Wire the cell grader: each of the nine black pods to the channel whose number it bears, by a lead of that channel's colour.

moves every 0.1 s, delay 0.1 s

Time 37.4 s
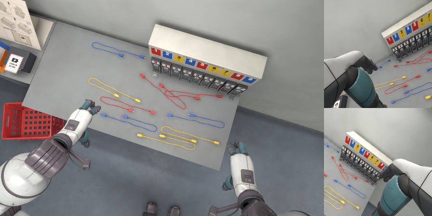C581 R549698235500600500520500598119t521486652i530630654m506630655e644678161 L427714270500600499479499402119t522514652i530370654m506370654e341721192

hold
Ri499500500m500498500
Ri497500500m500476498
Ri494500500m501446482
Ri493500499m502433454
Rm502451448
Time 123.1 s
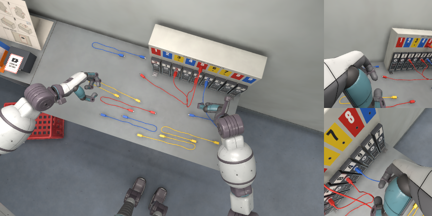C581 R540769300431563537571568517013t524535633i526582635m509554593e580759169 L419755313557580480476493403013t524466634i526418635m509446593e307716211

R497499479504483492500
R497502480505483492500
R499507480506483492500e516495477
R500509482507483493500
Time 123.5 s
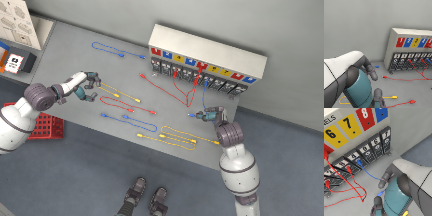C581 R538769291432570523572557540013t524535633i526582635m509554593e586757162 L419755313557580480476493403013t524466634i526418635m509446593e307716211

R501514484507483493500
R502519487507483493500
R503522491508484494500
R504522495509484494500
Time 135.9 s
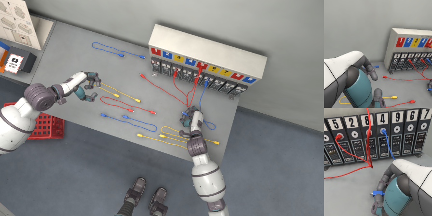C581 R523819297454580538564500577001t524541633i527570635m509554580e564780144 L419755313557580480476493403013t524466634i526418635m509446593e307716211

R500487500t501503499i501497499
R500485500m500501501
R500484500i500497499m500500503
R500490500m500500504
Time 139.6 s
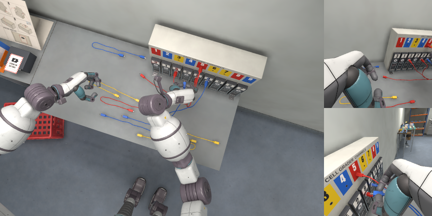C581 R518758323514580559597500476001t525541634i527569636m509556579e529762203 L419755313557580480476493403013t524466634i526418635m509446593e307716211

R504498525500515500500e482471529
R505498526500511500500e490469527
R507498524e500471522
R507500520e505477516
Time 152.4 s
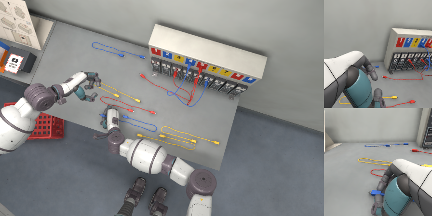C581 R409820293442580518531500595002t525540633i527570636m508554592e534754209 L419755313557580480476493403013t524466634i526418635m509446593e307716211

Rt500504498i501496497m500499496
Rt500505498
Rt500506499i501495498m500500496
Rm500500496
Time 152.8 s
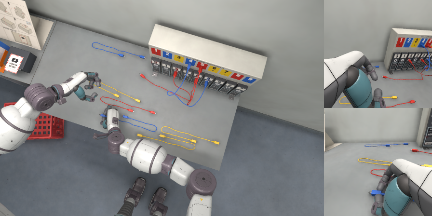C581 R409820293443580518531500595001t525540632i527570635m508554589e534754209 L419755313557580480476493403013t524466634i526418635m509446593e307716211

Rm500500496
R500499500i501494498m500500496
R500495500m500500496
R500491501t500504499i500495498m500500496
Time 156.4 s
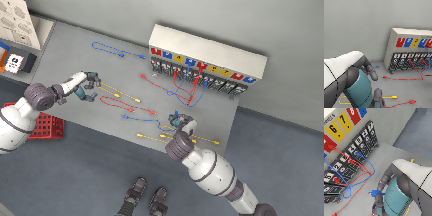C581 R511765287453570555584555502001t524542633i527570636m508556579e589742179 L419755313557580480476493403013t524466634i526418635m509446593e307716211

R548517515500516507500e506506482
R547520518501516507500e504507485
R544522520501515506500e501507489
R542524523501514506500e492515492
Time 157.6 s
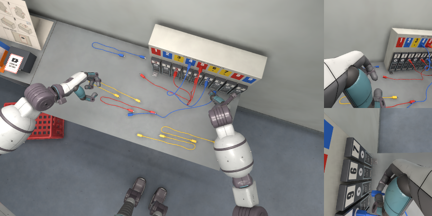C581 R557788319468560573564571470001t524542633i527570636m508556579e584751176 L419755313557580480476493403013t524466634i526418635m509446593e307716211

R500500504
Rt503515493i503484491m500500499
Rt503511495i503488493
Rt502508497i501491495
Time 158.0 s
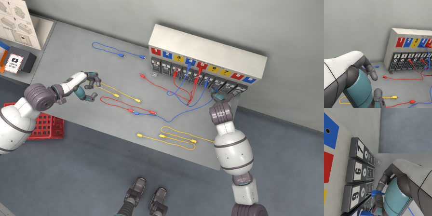C581 R558788321468560573565570470000t525542633i529569636m509556579e583750179 L419755313557580480476493403013t524466634i526418635m509446592e307716211

hold
hold
Rt502508497
hold
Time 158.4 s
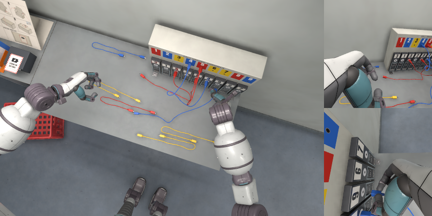C581 R558788321468560573565570470001t525541633i527569636m509556578e583750179 L419755313557580480476493403013t524466634i526418635m509446593e307716211

hold
R502499504501499500500
R504499507502498500500
R504499508
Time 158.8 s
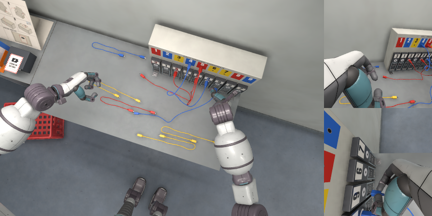C581 R558788322467559574565571472001t525541633i527569636m509556578e583750179 L419755313557580480476493403013t524466634i526418635m509446593e307716211

R503500506
R502499505
R502500505
R502500505
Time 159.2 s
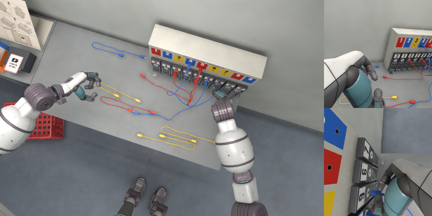C581 R559787324467559574565571473001t525541633i527569636m509556578e583749180 L419755313557580480476493403013t524466634i526418635m509446593e307716211

R502500505
R502500505t502510496i502490494
Rt502512495i502488493
Rt503513494i503487492
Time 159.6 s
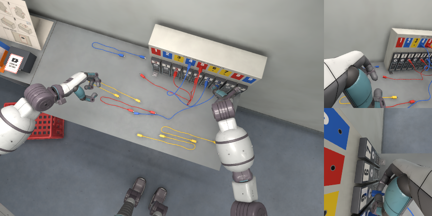C581 R560787325467559574565571473001t525542633i527569636m509556578e582749181 L419755313557580480476493403013t524466634i526418635m509446593e307716211

Rt503515493i503485491
Rt503516492i503484490
Rt503516493i502483490
Ri500483489
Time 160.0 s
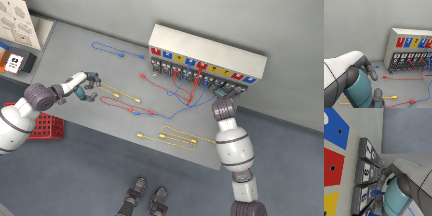C581 R560787326467559574565571473000t525542632i531569636m509556578e582749181 L419755313557580480476493403013t524466634i526418635m509446593e307716211

R500500502
hold
hold
hold
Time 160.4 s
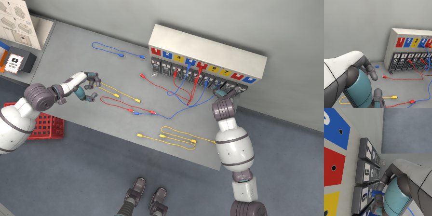C581 R560787326467559574565571473001t525542633i527570636m509556578e582749182 L419755313557580480476493403013t524466634i526418635m509446593e307716211

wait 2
R499500501498502500500t504520490i504480487m500500501
R498500501497505500500t505527484i506474481
R498500501497506501500t505528484i506473480
R498499502497506501500t505529484
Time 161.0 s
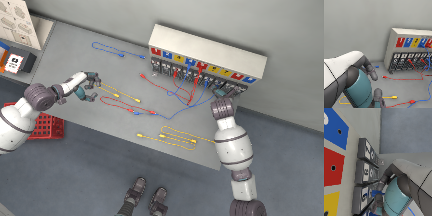C581 R560787326470560574564570468000t525542633i528569636m509556579e581749183 L419755313557580480476493403013t524466634i526418635m509446593e307716211

R499499502i506472480
R500500504499502500500
R502500505
R502500506
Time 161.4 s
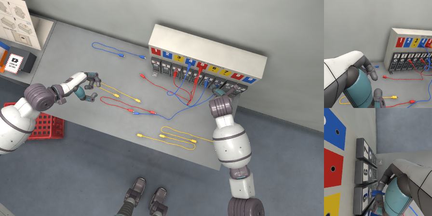C581 R559787326473562574561570464000t523543633i527570637m509556579e579749185 L419755313557580480476493403013t524466634i526418635m509446593e307716211

R502500507e501495505
R502500507e500495505
R502499507
R502499508
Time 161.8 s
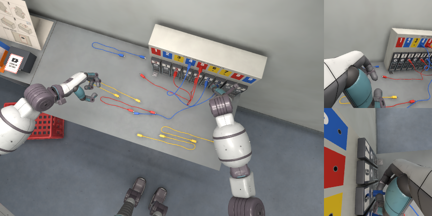C581 R560787327473562574561570463000t522543633i527570637m509556579e579748186 L419755313557580480476493403013t524466634i526418635m509446593e307716211

Rt506527483i507471478m500500499
hold
R501500504
hold
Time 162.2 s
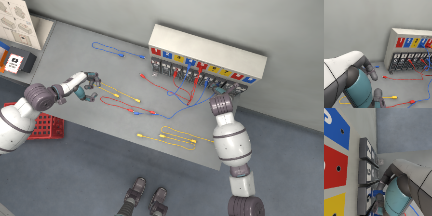C581 R560787328473562574561570463000t522544633i527570637m509556578e579747187 L419755313557580480476493403013t524466634i526418635m509446593e307716211

hold
R501500503t504521489i505477485
R500500501t502507497i502491496
Rt500499500i500499500
R500499501i500501500
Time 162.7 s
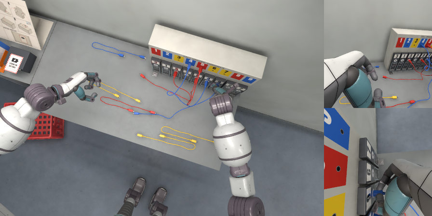C581 R560787328473562574561570464000t522544633i527570637m509556578e579747187 L419755313557580480476493403013t524466634i526418635m509446593e307716211

R499500501500500500500t500499500
R499499499t501499500i500501500 L501501500
R501497493t500497500i499502499 L507503496
R503493485t501493500i499508498m500499504 L516505492
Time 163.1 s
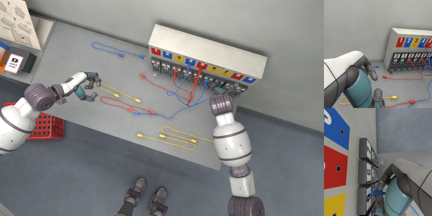C581 R560787328473562574561570463002t522542633i527573638m509556578e579747186 L420755313557580480476493403013t524466634i526418635m509446593e307716211

R508488476500499499500t501490501i499512497m500498509 L525507488
R512485471499496499500t501493500i499509498m500499510 L532508486501499500500
R515485470499490497500t501498500i500503499m500499509e527491472 L539511484
R517487470498485496500t501502500i500499500m500500506e530487471 L545514482
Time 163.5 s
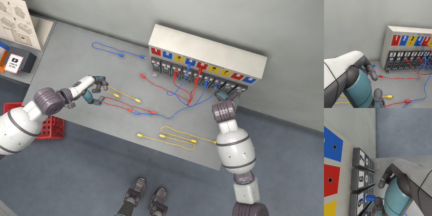C581 R563783319473562573563569465015t523533633i526583635m509554586e585748179 L429758309557580481477493403013t524466634i526418635m509446593e309717214

R518488473498482495500m500500504e529485472 L547515481
R517490476498481495500e526486474 L548515480501500499500e527546506
R517489478499481494500i500499500e523485475 L548514480
R517490479500482494500e521485476 L548515479
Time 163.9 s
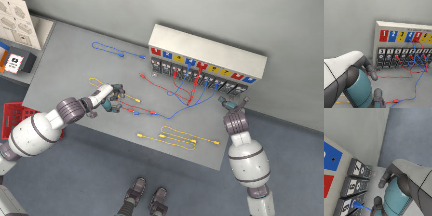C581 R569778307461566564575563480013t524535633i526582635m509554592e597742167 L449764301558580481477494403013t524466634i526418635m509446593e317731218

R516489481500482494500 L548514480501499500500
R516492482500481494500 L548516480
R516492483501481494500 L548515480501500500500
R516491483501482494500 L548515481501500500500
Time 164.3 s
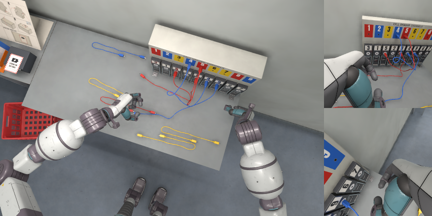C581 R576774298452571552583556501013t524535633i526582635m509554592e605736157 L469771292558580482477495403013t524466634i526418635m509446593e333750220

R516492483502482494500 L548516480501499500500
R516491483503482494500 L548515480
R516492482503482494500 L548516479501500500500
R517491482503482495500 L548516480502500500500
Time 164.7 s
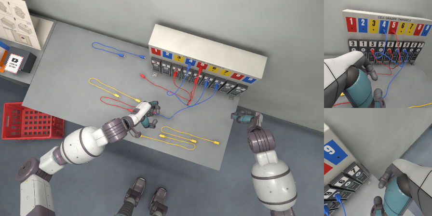C581 R582771290447574540585547525013t524535633i526582635m509554592e611731147 L490777284558580483478496403013t524466634i526418635m509446593e351766220

R518492482504482495500e513483474 L548517480
R518491482505482494500 L548517480501499499500
R518491481506483494500 L547517480e543522491
R518491480506483495500 L547519480e542519490
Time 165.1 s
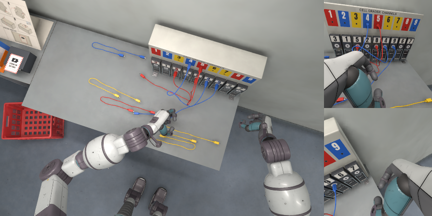C581 R589768282444577530578537550013t524535633i526582635m509554592e616724137 L510784276559580485478498402013t524466634i526418635m509446593e371778216

R520491479506483495500 L547519481501500500500e543517489
R521489479507483495500 L547519481e542516486
R522491476507483496500 L545522480501499500500e540514485
R524489474508483497500 L545523481
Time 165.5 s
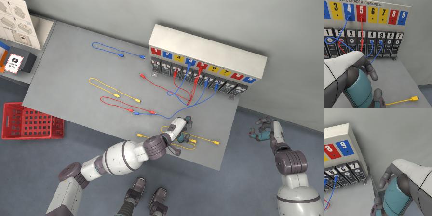C581 R598764273444580523566526571013t524535633i526582635m509554592e620718125 L531792267559580485478498402013t524466634i526418635m509446593e389785212

R526487471509483497500 L544524482
R527488468508484497500 L541527483501500500500
R526487467507486498500 L534528486e525505492
R523487469506489499500 L527528489e513499506
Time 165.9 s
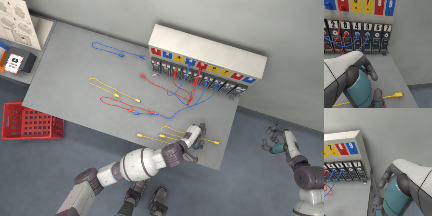C581 R608759261443580519548513587013t524535633i526582635m509554592e622711112 L549802260559580486479499402013t524466634i526418635m509446593e405790205

R518490474504493500500 L517526494e506498507
R513492480 L509521497e503499500
R507497488500499500500 L503513498e501501497
hold
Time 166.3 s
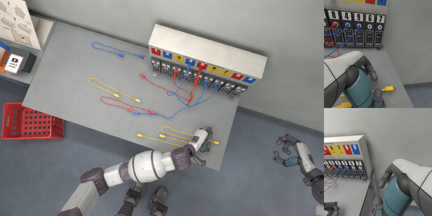C581 R616755250442580518538507592013t524535633i526582635m509554592e622705102 L558813256559580487479500402013t524466634i526418635m509446593e410790207

hold
hold
hold
hold
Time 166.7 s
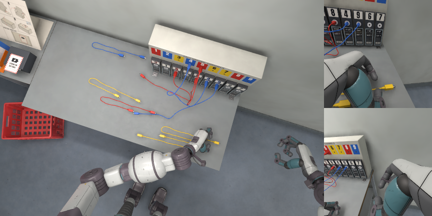C581 R617754249442580518538506592013t524535633i526582635m509554592e622704101 L558814256559580487479500402013t524466634i526418635m509446593e410790206

L506502500500502500500
L513504500500504500500
L518507499500506500500
L517509499500507500500
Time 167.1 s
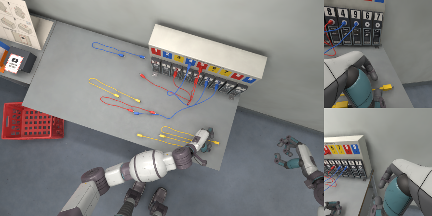C581 R617754248442580518538506592013t524535633i526582635m509554592e622704101 L561815256558580485476500403013t524466634i526418635m509446593e412789208

L514511499
L509512499
L505511498
L501509499e499500500
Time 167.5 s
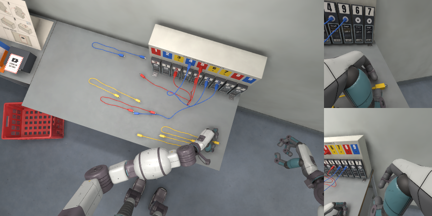C581 R617755249442580518538507592013t524535633i526582635m509554592e622704101 L567820255557580482470500405013t524466634i526418635m509446593e416788210

hold
hold
hold
hold
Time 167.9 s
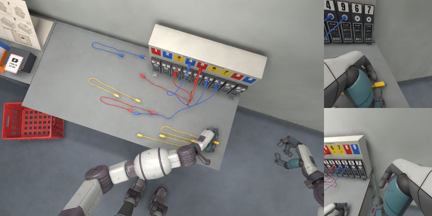C581 R617754248442580518538507592013t524535633i526582635m509554592e622704101 L567821255558580482470500405012t525465633i526419635m509446593e416788210

Li500502500
Lt499497500i501505500
hold
Lt499496500i501505500
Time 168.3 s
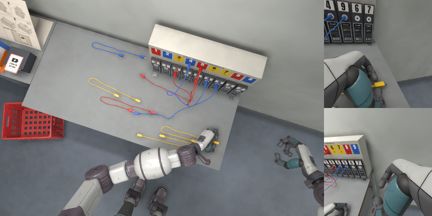C581 R617755248442580518538507592013t524535633i526582635m509554592e622704101 L567821255557580482470500405010t525464633i526422635m509446593e416788210

Li500505500
Li500505500
Lt498497500i500505500
Lt499497500i501505500
